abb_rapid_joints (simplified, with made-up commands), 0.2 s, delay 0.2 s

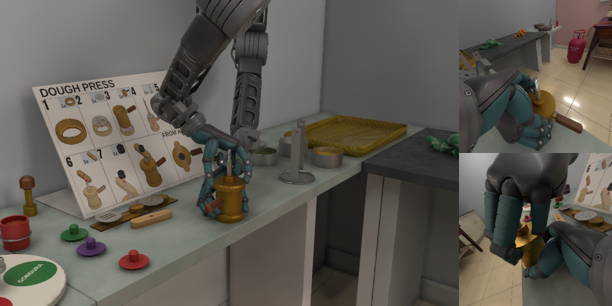R joints 0 8 -70 63 64 15 12, 242 165 780, -8 81 -58, 99 12 3, 56, tips 18 10 125, 23 78 125, 6 83 124, -10 43 56. L joints 53 19 -113 82 88 -87 -101, 240 156 847, -3 44 -90, 100 2 -2, 64, tips 16 -5 125, 24 -85 125, 6 -83 125, -10 -43 56. Torso joints 556. Base. Camera 530 1165 1215, -27 -92 -28, -96 28 1
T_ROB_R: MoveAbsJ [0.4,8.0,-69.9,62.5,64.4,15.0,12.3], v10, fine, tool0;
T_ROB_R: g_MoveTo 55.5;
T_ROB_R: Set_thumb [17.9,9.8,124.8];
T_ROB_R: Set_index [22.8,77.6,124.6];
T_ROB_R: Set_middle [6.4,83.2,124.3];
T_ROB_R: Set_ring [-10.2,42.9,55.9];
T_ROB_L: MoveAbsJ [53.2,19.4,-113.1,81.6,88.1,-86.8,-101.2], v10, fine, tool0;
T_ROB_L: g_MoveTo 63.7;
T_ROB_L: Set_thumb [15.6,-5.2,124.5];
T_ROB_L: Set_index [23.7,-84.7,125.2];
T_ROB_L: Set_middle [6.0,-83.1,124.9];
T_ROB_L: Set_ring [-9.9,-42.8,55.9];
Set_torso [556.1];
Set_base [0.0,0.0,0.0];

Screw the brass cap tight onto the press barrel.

T_ROB_R: MoveAbsJ [5.6,9.3,-72.9,61.6,63.9,13.5,18.1], v150, fine, tool0;
T_ROB_R: g_MoveTo 41.0;
T_ROB_R: Set_thumb [12.8,58.8,108.8];
T_ROB_R: Set_index [21.3,58.9,121.1];
T_ROB_R: Set_middle [5.7,57.6,118.3];
T_ROB_R: Set_ring [-10.2,42.9,55.8];
T_ROB_L: MoveAbsJ [53.6,16.3,-112.0,75.9,88.6,-88.9,-105.3], v150, fine, tool0;
T_ROB_L: g_MoveTo 49.0;
T_ROB_L: Set_thumb [6.1,-52.1,111.7];
T_ROB_L: Set_index [21.7,-59.3,121.3];
T_ROB_L: Set_middle [6.9,-61.7,119.7];
T_ROB_L: Set_ring [-9.9,-42.4,55.9];
